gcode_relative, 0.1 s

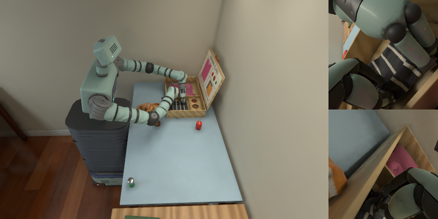R 526 154 28, 13 -1 -99, 5 100 0, 1, tips 12 35 102, 17 47 104, 4 49 104. L 608 156 28, 17 0 -98, -1 100 0, 1, tips 14 -35 103, 17 -48 104, 4 -49 104. Base. Camera 410 -977 1042, 3 72 -70, 100 -2 2

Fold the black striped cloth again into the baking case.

T1 G91 G1 X-0.1 Y1.0 Z0.7 A0.6 B0.0 C0.0 S0.0
T2 G91 G1 X-0.7 Y0.4 Z0.9 A0.6 B-0.1 C0.0 S0.0
